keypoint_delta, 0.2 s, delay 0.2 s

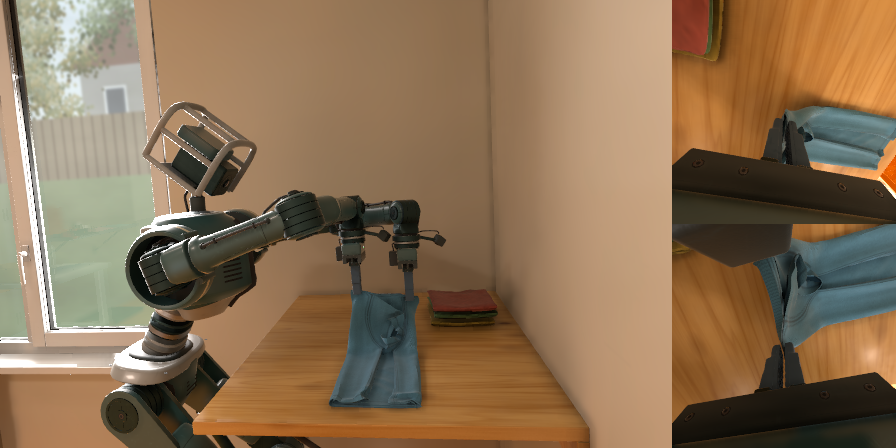R 36 306 1257, 3 100 -8, -14 -7 -99, 5. L 165 322 1229, 0 100 -8, -14 -7 -99, 7. Base. Camera 451, -1 11 99, 100 6 0

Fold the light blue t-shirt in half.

R495477470500501512499502503 L495482472500502506502500515 B500500500
